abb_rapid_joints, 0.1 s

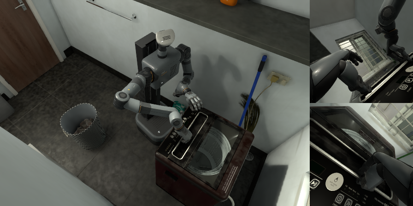R joints 94 95 -100 126 79 -50 44, 547 -273 991, -14 -2 -99, 97 20 -14, 1, tips 15 30 122, 23 47 124, 6 48 123, -13 48 122. L joints 9 17 -58 126 -60 -50 63, 468 -74 1058, 82 -28 -50, -47 16 -87, 78, tips 17 0 124, 28 -94 125, 6 -94 125, -17 -94 121. Torso joints 629. Base. Camera 818 -792 2237, -41 38 -83, 69 72 -1
T_ROB_R: MoveAbsJ [94.2,95.4,-99.7,126.0,78.7,-49.5,44.4], vmax, fine, tool0;
T_ROB_R: g_MoveTo 1.3;
T_ROB_R: Set_thumb [15.1,29.8,122.3];
T_ROB_R: Set_index [23.5,47.1,123.7];
T_ROB_R: Set_middle [5.6,48.1,122.9];
T_ROB_R: Set_ring [-12.7,48.2,121.5];
T_ROB_L: MoveAbsJ [8.5,16.8,-57.5,125.8,-60.4,-49.6,63.5], vmax, fine, tool0;
T_ROB_L: g_MoveTo 77.8;
T_ROB_L: Set_thumb [16.8,0.3,123.8];
T_ROB_L: Set_index [27.9,-93.9,124.7];
T_ROB_L: Set_middle [5.6,-94.0,124.7];
T_ROB_L: Set_ring [-16.8,-94.4,121.1];
Set_torso [629.0];
Set_base [0.0,0.0,0.0];

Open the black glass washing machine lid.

T_ROB_R: MoveAbsJ [95.9,97.6,-97.4,126.6,79.2,-49.9,43.7], vmax, fine, tool0;
T_ROB_R: g_MoveTo 0.0;
T_ROB_R: Set_thumb [23.6,75.7,96.9];
T_ROB_R: Set_index [21.5,22.6,109.2];
T_ROB_R: Set_middle [5.6,38.3,116.9];
T_ROB_R: Set_ring [-11.7,40.4,117.3];
T_ROB_L: MoveAbsJ [8.5,16.8,-57.4,125.5,-60.5,-49.4,63.8], vmax, fine, tool0;
T_ROB_L: g_MoveTo 78.0;
T_ROB_L: Set_thumb [16.8,0.6,123.8];
T_ROB_L: Set_index [27.5,-93.5,125.0];
T_ROB_L: Set_middle [5.6,-94.2,124.7];
T_ROB_L: Set_ring [-17.2,-94.9,121.1];
Set_torso [630.2];
